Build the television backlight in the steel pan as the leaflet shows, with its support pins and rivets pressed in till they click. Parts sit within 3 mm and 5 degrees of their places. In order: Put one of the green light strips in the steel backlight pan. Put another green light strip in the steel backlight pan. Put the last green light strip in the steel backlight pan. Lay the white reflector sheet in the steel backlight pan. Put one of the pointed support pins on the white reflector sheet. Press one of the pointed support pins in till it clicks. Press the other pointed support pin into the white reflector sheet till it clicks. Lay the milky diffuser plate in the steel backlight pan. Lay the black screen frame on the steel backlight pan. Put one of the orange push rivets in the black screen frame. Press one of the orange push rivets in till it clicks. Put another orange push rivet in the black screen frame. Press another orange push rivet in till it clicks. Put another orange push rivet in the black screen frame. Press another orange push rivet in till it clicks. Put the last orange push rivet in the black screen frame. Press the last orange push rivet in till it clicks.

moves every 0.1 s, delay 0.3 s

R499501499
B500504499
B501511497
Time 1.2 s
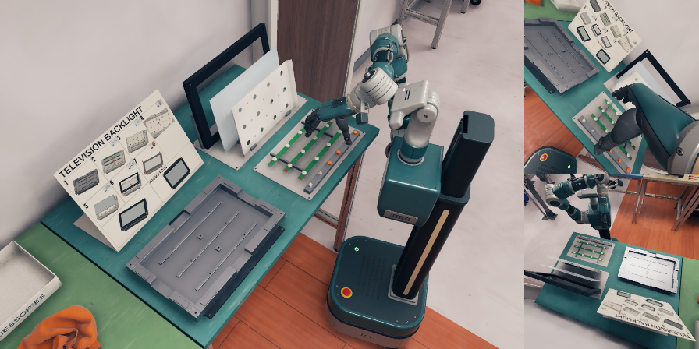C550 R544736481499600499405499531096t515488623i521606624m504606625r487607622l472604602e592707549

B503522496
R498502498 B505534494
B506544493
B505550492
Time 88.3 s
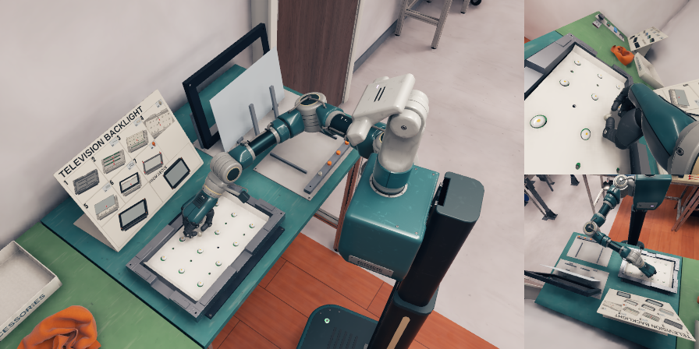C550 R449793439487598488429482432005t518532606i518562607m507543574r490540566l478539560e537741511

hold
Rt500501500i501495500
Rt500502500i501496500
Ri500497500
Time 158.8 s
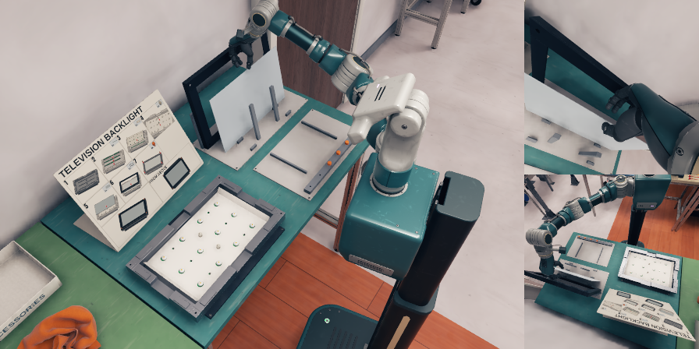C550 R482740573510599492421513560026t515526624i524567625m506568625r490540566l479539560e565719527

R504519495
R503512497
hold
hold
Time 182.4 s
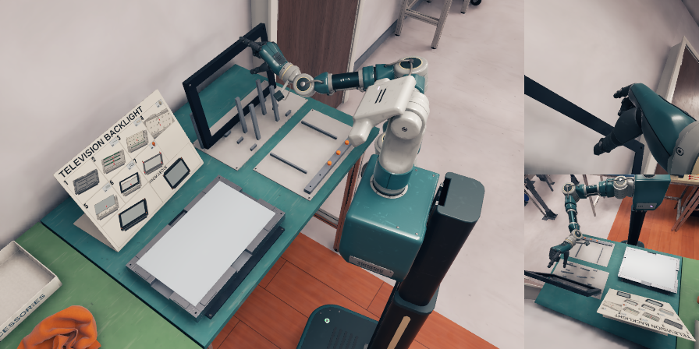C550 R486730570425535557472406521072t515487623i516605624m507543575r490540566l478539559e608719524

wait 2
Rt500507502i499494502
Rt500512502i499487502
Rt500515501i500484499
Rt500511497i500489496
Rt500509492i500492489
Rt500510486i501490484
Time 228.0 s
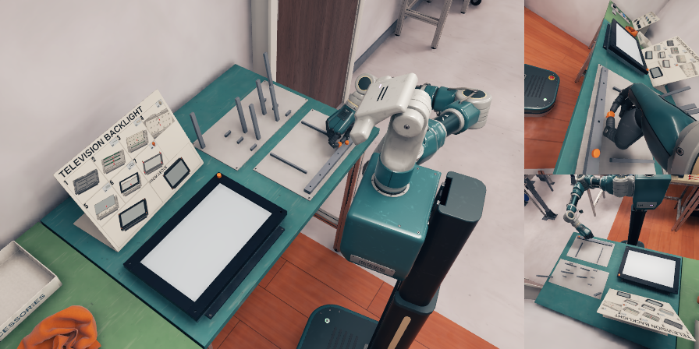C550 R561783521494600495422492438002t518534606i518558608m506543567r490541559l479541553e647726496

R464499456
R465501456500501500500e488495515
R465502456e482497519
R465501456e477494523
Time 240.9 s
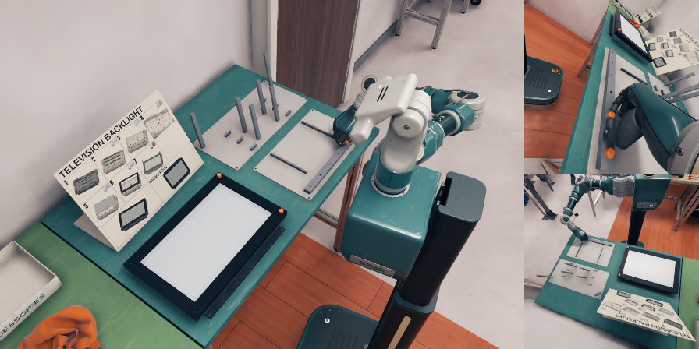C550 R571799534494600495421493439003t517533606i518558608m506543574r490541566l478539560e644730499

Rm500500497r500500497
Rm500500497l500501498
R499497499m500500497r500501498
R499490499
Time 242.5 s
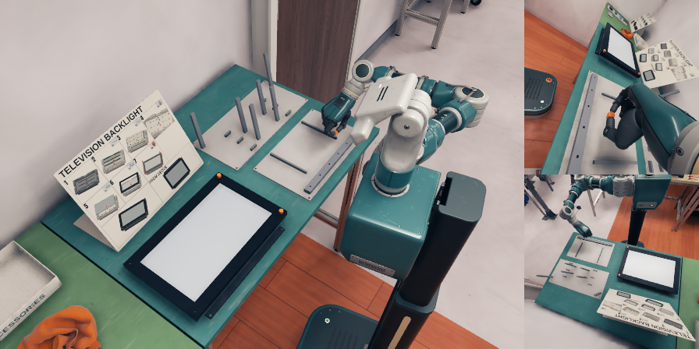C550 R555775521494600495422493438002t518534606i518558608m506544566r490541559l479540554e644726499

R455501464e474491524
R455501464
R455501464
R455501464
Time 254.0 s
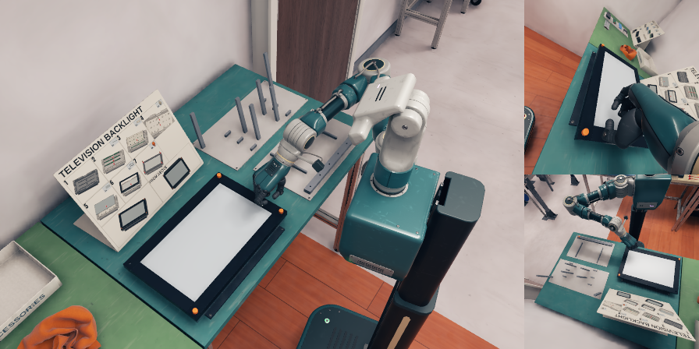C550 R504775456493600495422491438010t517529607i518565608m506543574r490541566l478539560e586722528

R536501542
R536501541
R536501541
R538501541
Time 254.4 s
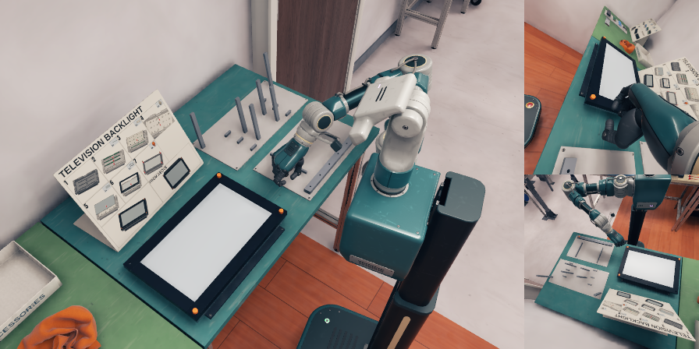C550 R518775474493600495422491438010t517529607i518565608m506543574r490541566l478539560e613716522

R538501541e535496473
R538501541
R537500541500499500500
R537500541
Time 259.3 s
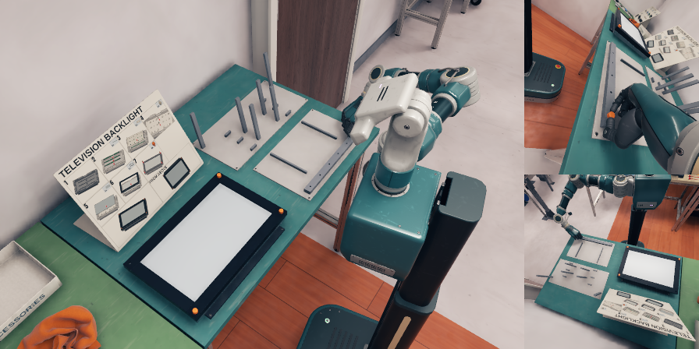C550 R580799546494600495422493438003t517532606i518558608m507543574r490541566l478539560e638715507

R499501498m500500497r500500497l500500498
Rt500501500m500500497l500500498
hold
R499497498m500501498r500501498l500501498
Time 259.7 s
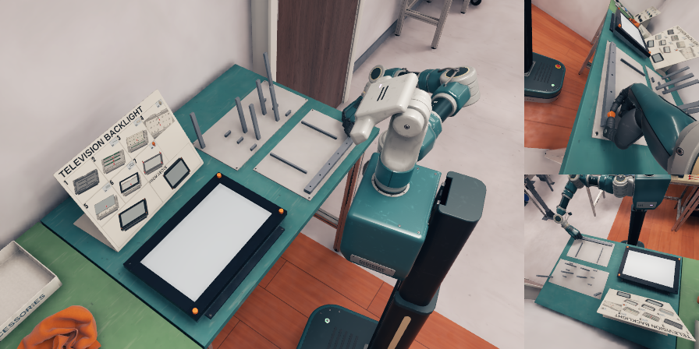C550 R580799546494600495422493438002t518533605i518558607m507543571r490540563l479540557e638715507

R499490498
R499479498
R500468498
R498461497
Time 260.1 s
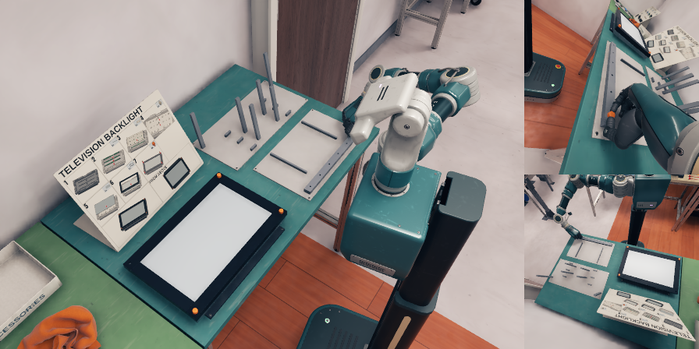C550 R580798546494600495422493438002t518533606i518558608m507544568r490541560l479540554e638715507

R494457495
R484463487
R470478477
R458492468
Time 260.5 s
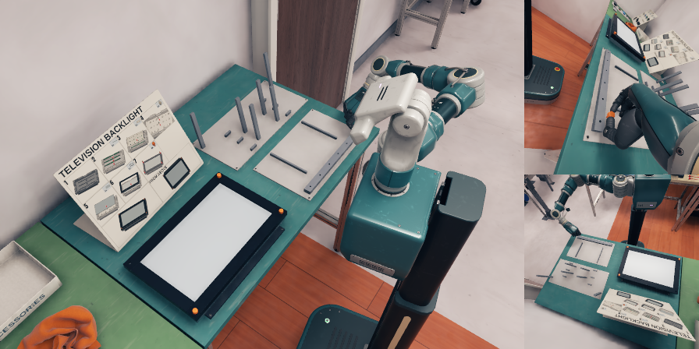C550 R580787546494600495422492438003t518533606i518558608m507544567r490541559l478541554e641713503

R453498465
R452500465
R453501465
R453501464e487503513
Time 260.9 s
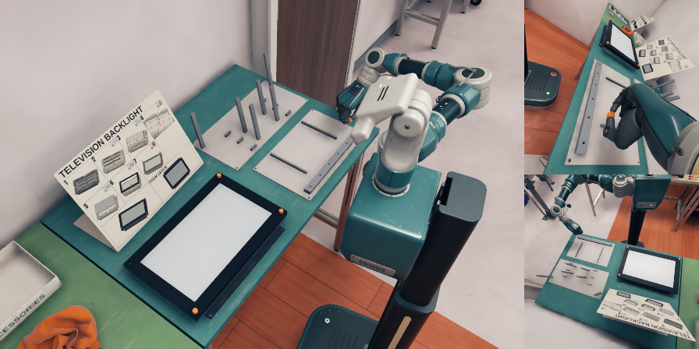C550 R569776538494600495422492438003t518533606i518558608m507544567r490541559l478541553e643711502

R453500464e484504515
R453500465e480506518
R454501465
R454501465
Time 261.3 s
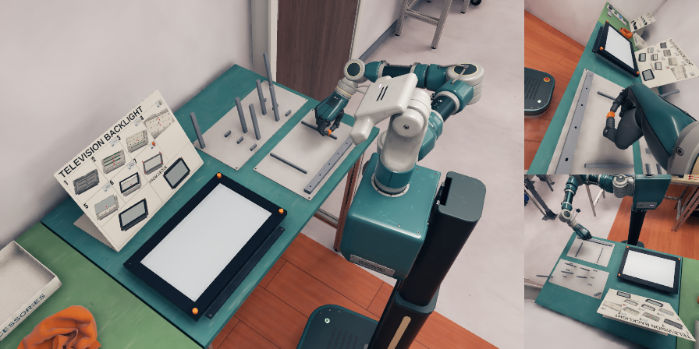C550 R550776523494600495422493438003t518533606i518558608m507544567r490541559l478541553e638711506

R454501464
R453500464
R453500464
R454501465
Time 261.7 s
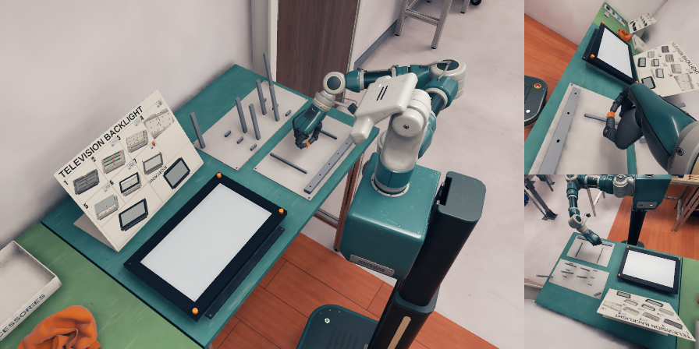C550 R531776509494600495422492438003t518533606i518558608m507544567r490541559l478541553e628713514

R455501465500501500500
R454500464
R454500464
R454500464e444506508
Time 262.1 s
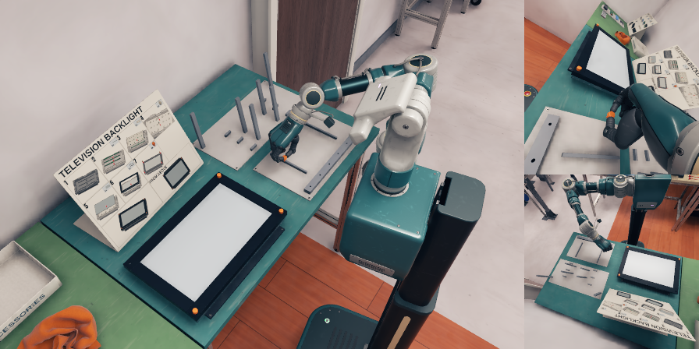C550 R512776495494600495422492438003t518533606i518558608m507544567r490541559l478541553e611716523

R454500465e444502505
R454500464
R454500465
R455500464
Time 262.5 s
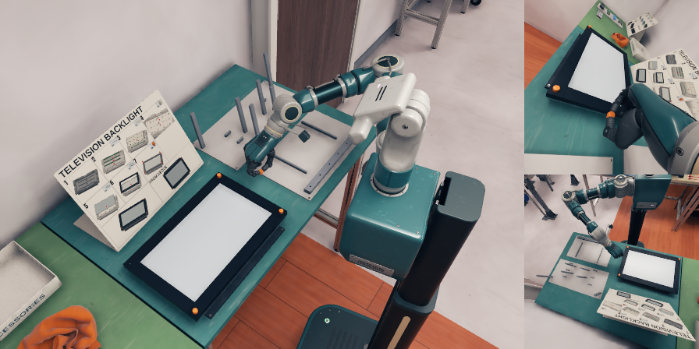C550 R493776481494600495422492438003t518533606i518558608m507544567r490541559l478541553e588720528

R455501464
R454501464
R454501465e447499481
R454500465
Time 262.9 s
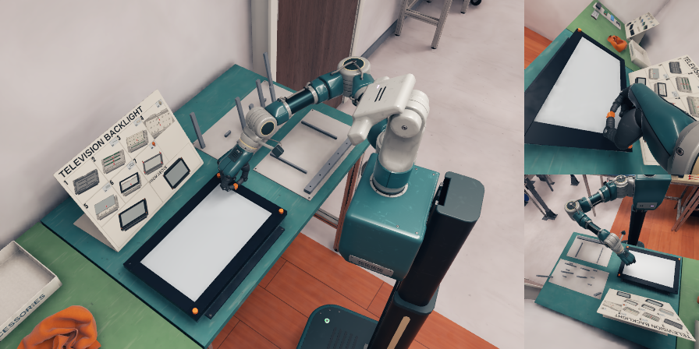C550 R474776466494600495422492438003t518533606i518558608m507544567r490541559l478541553e564721526

R454500465
R454500464
R454500465
R454500465e457500464
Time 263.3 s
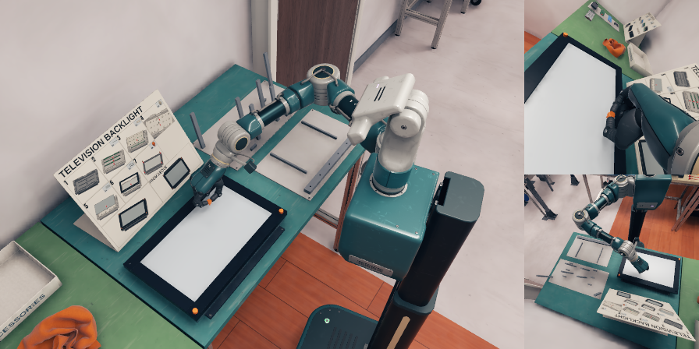C550 R455776452494600495422492438003t518533606i518558608m507544567r490541559l478541553e541722518

R455501465e458499460
R454501465
R454501465
R454501465
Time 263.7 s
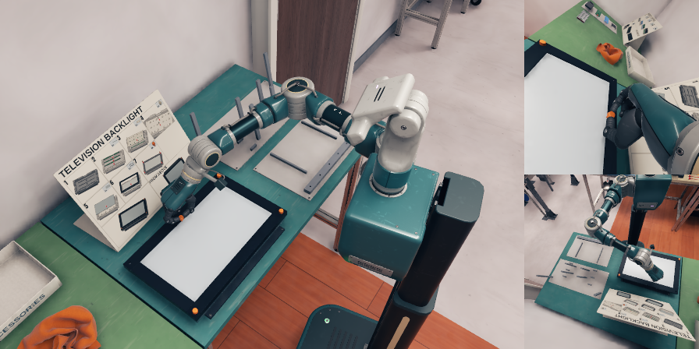C550 R433776435494600494422492438003t518533606i518558608m507544567r490541559l478541553e518723500

R454500465
R459506469
R468515475
R480522485
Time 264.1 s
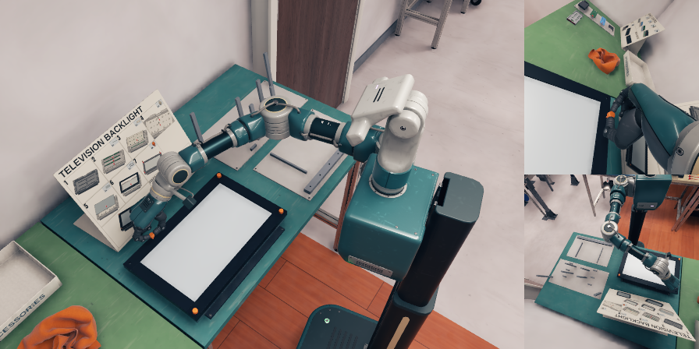C550 R414776421494600495422492438003t518533606i518558608m507544567r490541559l478541553e504725478

R492524494
R499519501
hold
R501503501
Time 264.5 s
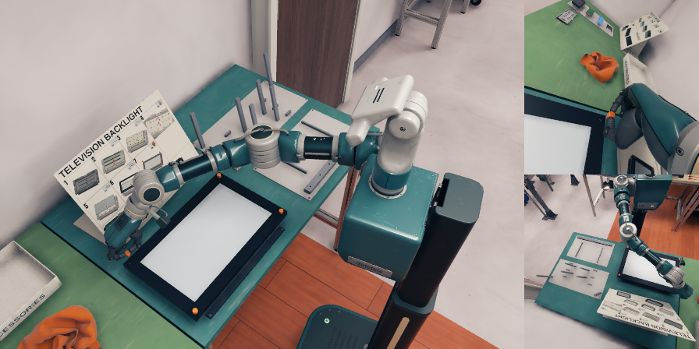C550 R403781412495600495422493438003t518533606i518558608m507544567r490541559l478541553e499729462

hold
hold
hold
hold
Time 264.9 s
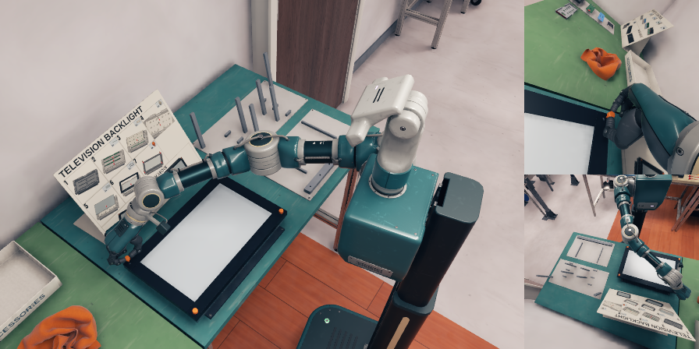C550 R402785412494600495422492438003t518533606i518558608m507544567r490541559l478541553e499731460

hold
R503500500
hold
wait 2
R502501499
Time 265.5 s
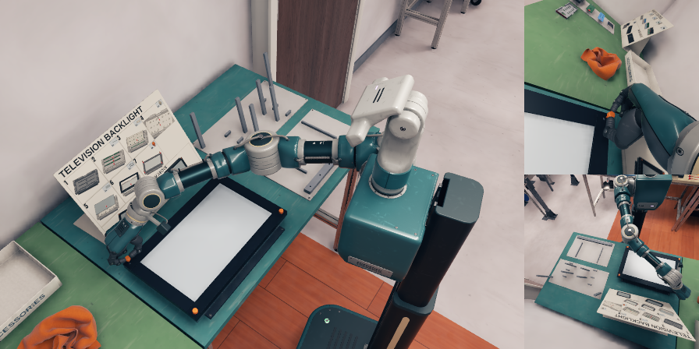C550 R403786412494600495422492438003t518533606i518558608m507544567r490541559l478541553e500731461

R501502499
R501503499
R501504499
R502505499
R502506500
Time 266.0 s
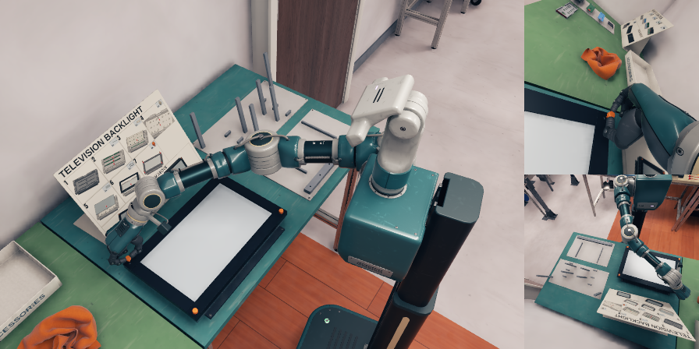C550 R403786412494600495422492438003t518533606i518558608m507544567r490541559l478541553e500732461

R501506500e499498496
R501506500
hold
hold
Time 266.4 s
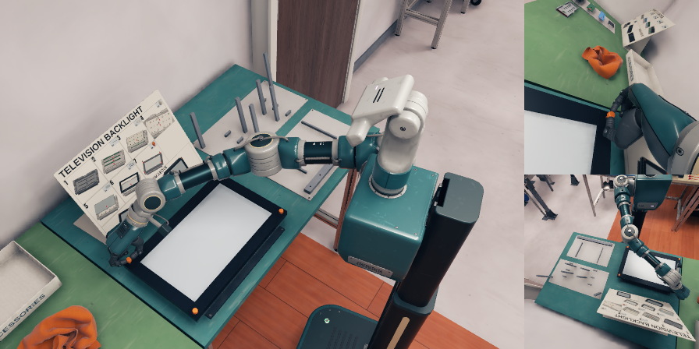C550 R403788412494600495422492438003t518533606i518558608m507544567r490541559l478541553e500732460

hold
R501502500t500503498
R501504499t500506497i501494497m500500499
R502506499t500508496i502492496m500500498r500501499l500501499
R502505499i502491496m500500497r500501498l500501498
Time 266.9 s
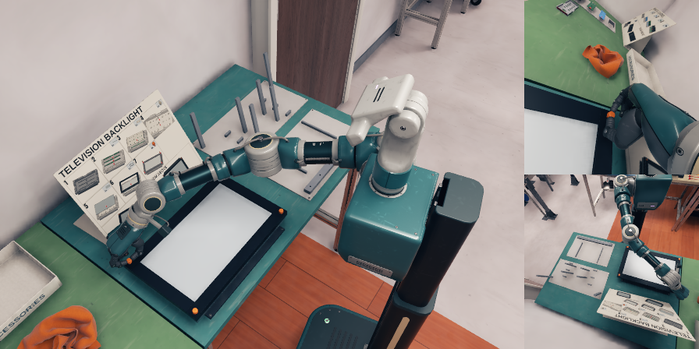C550 R403789412494600495422492438003t518533606i518558608m507544567r490541559l478541553e500732460

R501503500t501509496i502490496
Ri501490495r500501498
Rm500501499
hold
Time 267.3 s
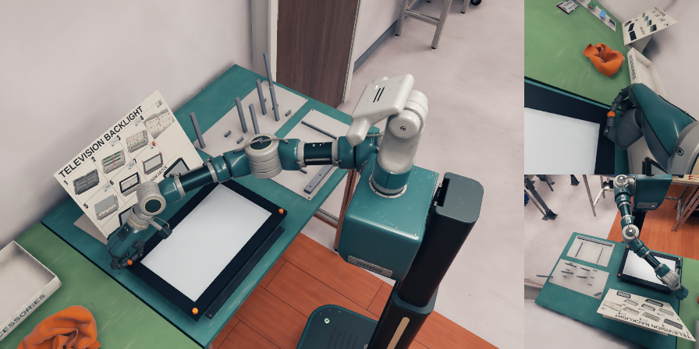C550 R403791412494600495422492438002t517534606i519558608m507544564r490542558l478542552e500733459

Rt501507496i502492496
Rt500502499i501497499m500499500
Rt500499500i500501500
Rt500498500
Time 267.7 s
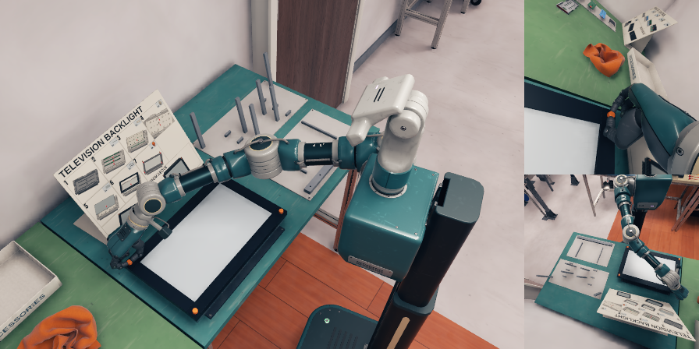C550 R403791412494600495422492438002t518534606i518558608m507545563r490543556l478542551e500733459

Rt500497501i500502500
Rt500497500i500502500
Rt500495501i499507500m500500502r500499502l500499501
Rt500496500i499505499m500500506l500499504
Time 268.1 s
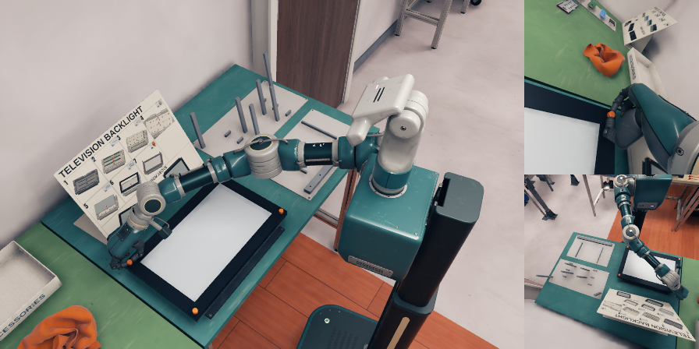C550 R403791412494600495422492438004t518533606i518559609m507544563r490543556l478542551e500733459

Rr500498506l500499503
R502501500m500500506r500500504l501498504
R501500500m500500505r500499503l501498503
R501494499m500499504r500500502l501499503
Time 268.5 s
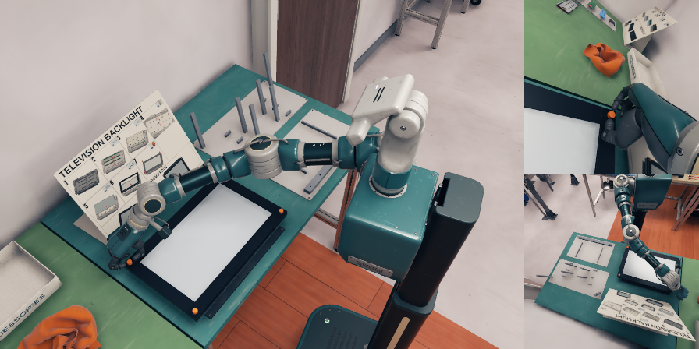C550 R403791412494600495422492438012t518528606i518565608m507544568r490541559l478540554e500733459

R499488497m500500503r500500502
R495491494t500501500r500500502l500500502
R492499491r500500502
R495508492
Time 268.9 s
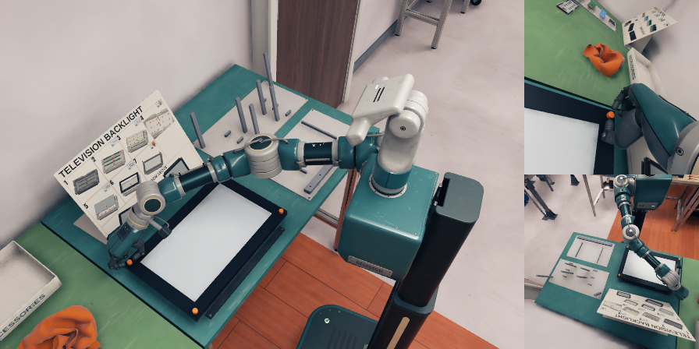C550 R403789412494600495422492438012t518527606i518565608m507543573r490541563l479539558e500733459

R499512496t500501500r500499502
R502515500
R501518500
R500517499t500499503
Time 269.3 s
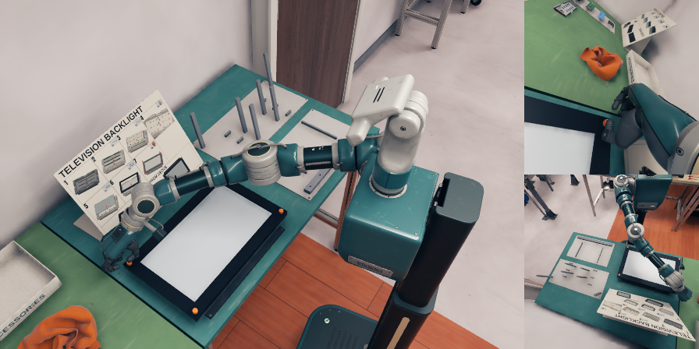C550 R400789410494600495422492438011t517529605i518565608m507544574r490541565l479539559e498732452

Rt500497505
Rt500497506
Rt500496507
R499513498t499491508i499503500
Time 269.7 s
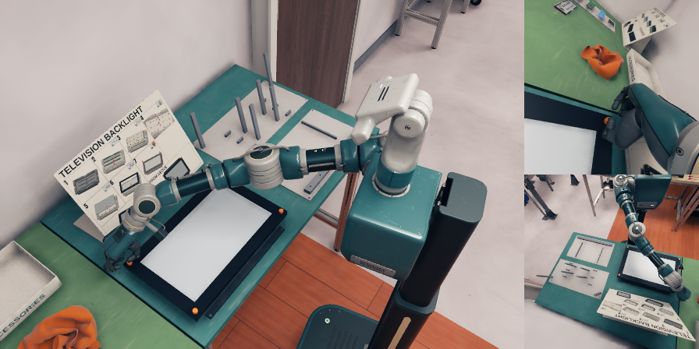C550 R400790411493600495422492438008t518531602i518565608m507544574r490540566l479539559e498733449

R499505498t499485508i499509500
R500495498t498484507i499509500
R502484501t498484506
R507472504t500486502
R517462506t501498499e505478543
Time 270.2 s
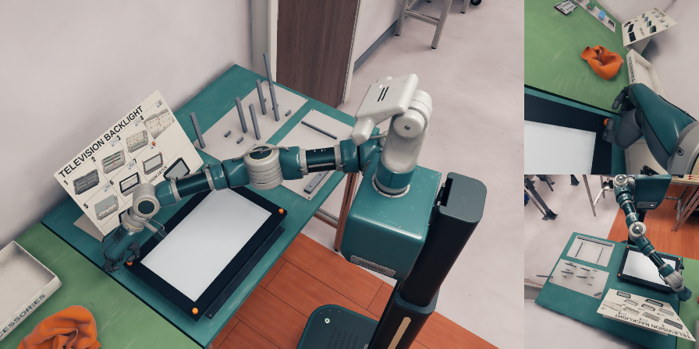C550 R400789409494600495422492438016t516526606i517571608m507544574r490540566l479539559e498732450

R527460509t501504497
R534461513t501506497
R535461514t500504498
R535462513
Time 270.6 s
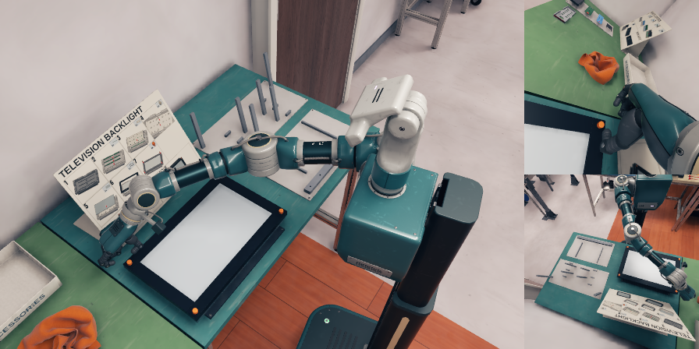C550 R402779410494600495422492438032t516512609i516575608m507544574r490540566l479539559e499727460

R532465511e515476533
R526472509
R519481506
R510491502
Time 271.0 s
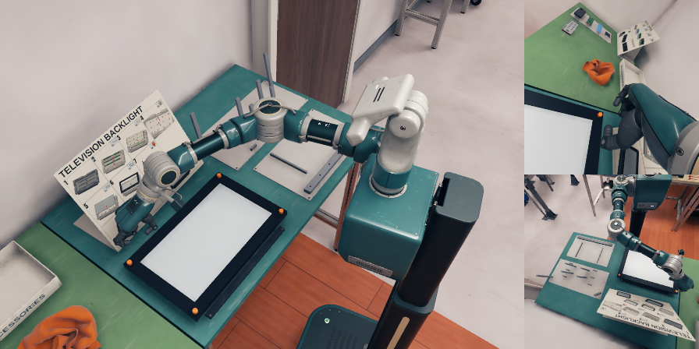C550 R415763416493600495422491438026t516518607i516575608m507544574r490540566l479539559e505718481

hold
hold
hold
hold
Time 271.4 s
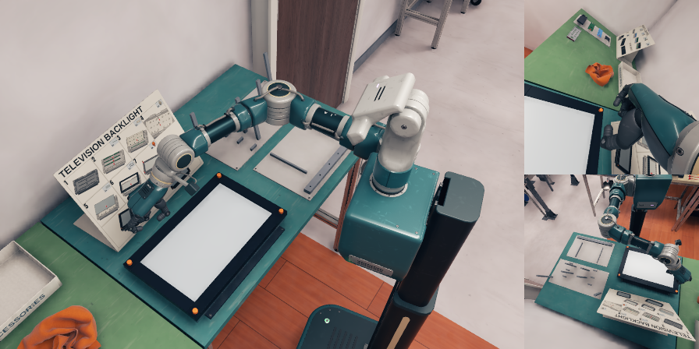C550 R423755420493600495422491438026t516518607i516575608m507544574r490540566l479539559e509712489

hold
hold
hold
R500501498
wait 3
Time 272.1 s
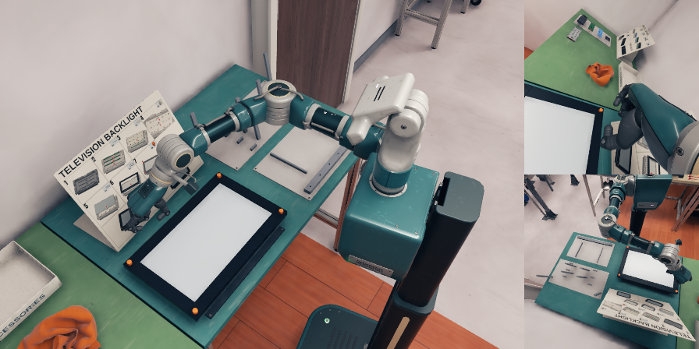C550 R423755419494600495422492438026t516518607i516575608m507544574r490540566l479539559e509712489

hold
hold
hold
hold
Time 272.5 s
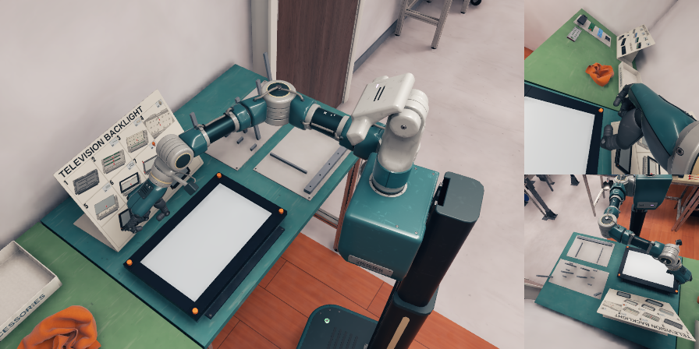C550 R423755419494600495422492438026t516518607i516575608m507544574r490540566l479539559e509712488

hold
hold
hold
hold
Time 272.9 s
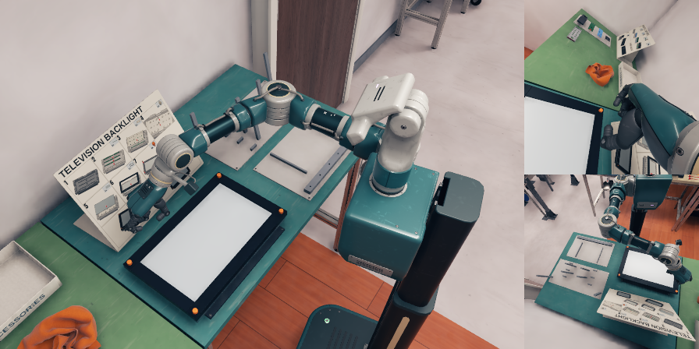C550 R423755419494600495422492438026t516518607i516575608m507544574r490540566l479539559e509712488

done
